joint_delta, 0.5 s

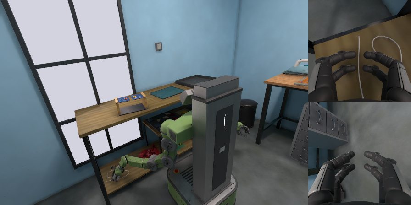R joints 75 -24 81 54 107 107 -11, 53 -691 332, -52 -46 -72, 8 81 -58, 22, tips 18 -19 147, 18 19 146, -18 19 146, -18 -19 146. L joints 35 8 38 38 -8 -62 150, 521 606 121, 23 57 -79, 93 -37 0, 15, tips 18 16 130, 18 -15 131, -18 -15 130, -18 15 131. Torso joints 62. Base. Camera -618 643 1290, 83 -42 -38, -49 -87 -11

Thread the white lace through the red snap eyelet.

R499500500500499500500501t500500500i500500500m500500500r500500500 L500512478487485523505496t500497500i500503500m500502500r500498500 B500500500
